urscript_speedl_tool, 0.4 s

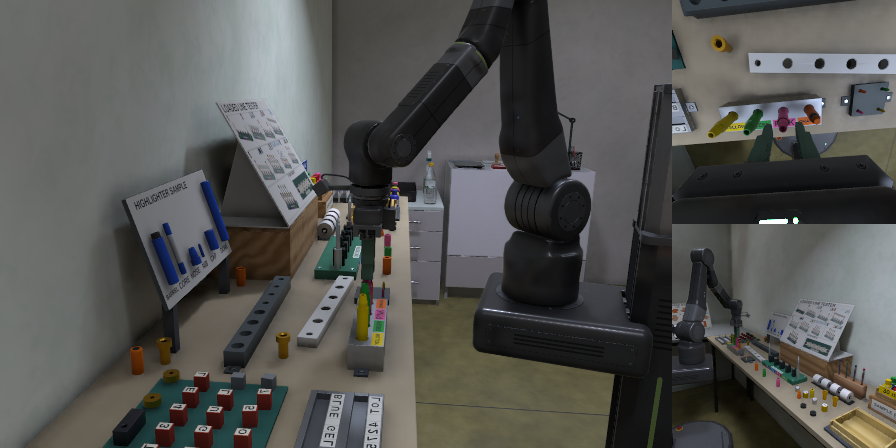R 58 309 952, -1 100 0, 12 0 99, 31. Base. Camera 437, 0 23 97, 100 0 0

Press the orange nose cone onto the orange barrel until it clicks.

speedl(in_tool([0.000, 0.140, -0.074, 0.00, 0.00, 0.00]), a=5)
rq_move(182)
set_base([0.000, 0.000, 0.000])
